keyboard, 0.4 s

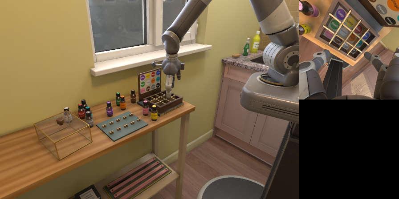R 112 433 977, 2 100 8, 25 -8 97, 99, tips 0 -68 176, 30 125 157, 0 54 178, -30 125 157. Base. Camera 543, 0 45 89, 100 1 0

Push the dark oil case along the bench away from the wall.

> d10 f1 s13 i4 q16 x32 thumb 0 11 0 middle 0 -14 0
